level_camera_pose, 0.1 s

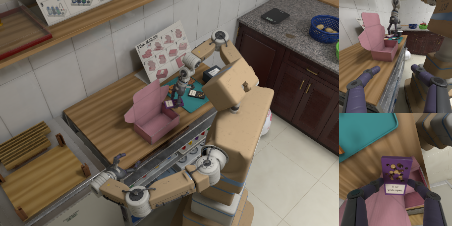R 26 1360 1298, -30 95 -7, 23 0 -97, 50, tips 0 -34 146, 0 33 146. L -188 1317 875, 49 31 82, 86 0 -51, 70, tips 0 44 146, 0 -43 147. Base. Camera 1484, 0 75 67, 100 0 0
R507840574470595493523500403050t500500500i500500500 L453829469549531582586500449070t500500500i500500500 B500500500

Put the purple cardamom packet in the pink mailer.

R495840565473595485548499412035t500510498i500487497 L453829468549531582586500449070t500499500
